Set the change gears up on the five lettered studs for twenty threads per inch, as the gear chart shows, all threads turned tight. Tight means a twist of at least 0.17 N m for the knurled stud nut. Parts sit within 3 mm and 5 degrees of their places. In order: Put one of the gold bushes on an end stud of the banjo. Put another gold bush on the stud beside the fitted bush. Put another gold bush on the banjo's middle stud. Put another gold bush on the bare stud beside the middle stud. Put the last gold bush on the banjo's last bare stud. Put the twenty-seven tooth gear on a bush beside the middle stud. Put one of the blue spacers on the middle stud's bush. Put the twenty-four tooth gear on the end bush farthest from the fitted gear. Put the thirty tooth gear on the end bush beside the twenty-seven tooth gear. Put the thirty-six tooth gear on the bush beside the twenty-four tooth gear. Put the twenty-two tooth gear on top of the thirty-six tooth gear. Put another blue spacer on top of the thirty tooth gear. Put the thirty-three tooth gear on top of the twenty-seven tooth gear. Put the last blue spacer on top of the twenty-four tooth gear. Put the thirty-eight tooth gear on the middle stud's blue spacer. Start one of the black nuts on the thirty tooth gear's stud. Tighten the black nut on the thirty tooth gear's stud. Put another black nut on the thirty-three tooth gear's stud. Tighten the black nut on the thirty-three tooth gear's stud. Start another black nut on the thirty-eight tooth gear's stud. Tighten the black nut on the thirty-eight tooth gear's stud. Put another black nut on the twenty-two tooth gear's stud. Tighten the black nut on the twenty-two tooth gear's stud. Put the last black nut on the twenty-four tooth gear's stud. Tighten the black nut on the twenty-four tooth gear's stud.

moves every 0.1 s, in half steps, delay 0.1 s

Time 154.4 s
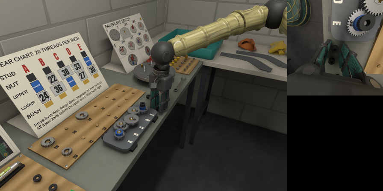C532 R517624423500600499425500566033e629536456

hold
hold
R500498498500500500467
hold
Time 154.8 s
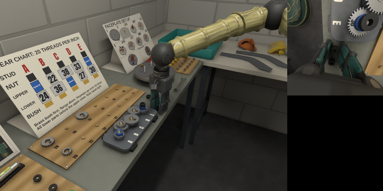C532 R517625423499600499425500566033e628537456

hold
hold
hold
hold
R500482500500494500500
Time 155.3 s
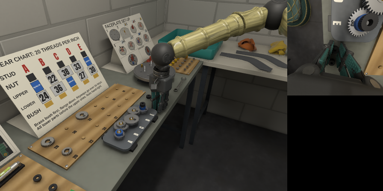C532 R517625423499600499425500566019e628536456

R498464498500486500500
R496448496500470500500e506484498
R490440494502450500500e498484496
R481436487500432500500e486480493
